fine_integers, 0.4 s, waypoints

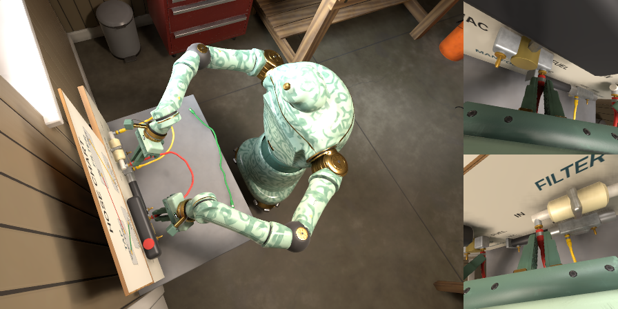R 752 -54 209, 66 20 -73, 0 -97 -26, 12. L 752 142 174, 66 -31 -68, 0 -91 41, 12. Base. Camera 706 325 1134, -27 -27 -93, -89 43 13
75230,-5396,20919,-27049,1324,-10168,1219,75189,14203,17418,25612,2149,9679,1220,0,0,0

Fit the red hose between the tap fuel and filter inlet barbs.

76714,-5457,20958,-26928,1324,-10441,0,76600,14271,17488,25514,2157,9893,0,-18,1,2
